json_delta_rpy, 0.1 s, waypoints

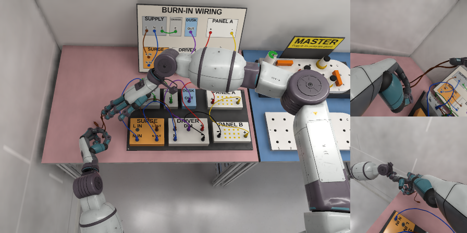R 659 146 248, -27 5 -96, 7 100 3, 35, tips 72 128 91, 38 177 120, 6 189 126. L 673 298 115, 59 -73 -35, -75 -65 10, 0, tips 25 -48 134, 27 -67 137, 9 -55 80. Base. Camera 216 198 1201, 38 -18 -91, -28 -96 7

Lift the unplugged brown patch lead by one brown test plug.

{"right": {"position": {"x": -1.0, "y": 5.2, "z": 4.8}, "rotation": {"roll": 0.4, "pitch": 2.2, "yaw": 0.0}, "thumb": {"thumb_x": 0.1, "thumb_y": 0.0, "thumb_z": 0.0}, "index": {"index_x": -0.1, "index_y": 0.0, "index_z": 0.0}, "middle": {"middle_x": 0.9, "middle_y": 1.4, "middle_z": -1.3}}, "left": {"position": {"x": 5.2, "y": 12.3, "z": 7.5}, "rotation": {"roll": 0.1, "pitch": -1.6, "yaw": -0.2}, "thumb": {"thumb_x": 2.1, "thumb_y": -16.3, "thumb_z": -9.0}, "index": {"index_x": 3.6, "index_y": 15.7, "index_z": -10.3}, "middle": {"middle_x": 0.0, "middle_y": 0.0, "middle_z": 0.3}}, "base": {"forward": -0.6, "left": -0.5, "turn_left": -0.1}}
